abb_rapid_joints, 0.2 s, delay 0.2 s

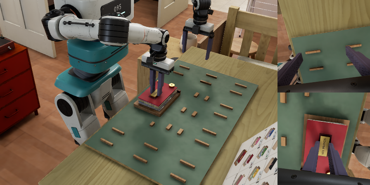R joints 106 12 -115 110 -82 65 4, 354 -15 75, 0 1 -100, -100 2 0, 23. L joints 92 76 -96 120 -91 87 -46, 374 343 106, 0 0 -100, 100 -1 0, 117. Torso joints 378. Base. Camera 863 -970 844, -43 69 -58, 84 54 1
T_ROB_R: MoveAbsJ [105.8,12.4,-114.8,110.3,-81.8,64.8,3.7], vmax, fine, tool0;
T_ROB_R: g_MoveTo 22.8;
T_ROB_L: MoveAbsJ [92.3,75.6,-96.1,119.8,-91.4,86.6,-46.5], vmax, fine, tool0;
T_ROB_L: g_MoveTo 116.8;
Set_torso [377.5];
Set_base [0.0,0.0,0.0];

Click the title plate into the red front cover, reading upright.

T_ROB_R: MoveAbsJ [105.3,12.1,-115.1,110.0,-82.3,64.6,3.9], vmax, fine, tool0;
T_ROB_R: g_MoveTo 37.8;
T_ROB_L: MoveAbsJ [92.3,75.5,-96.1,119.7,-91.4,86.6,-46.5], vmax, fine, tool0;
Set_base [0.1,0.0,0.0];
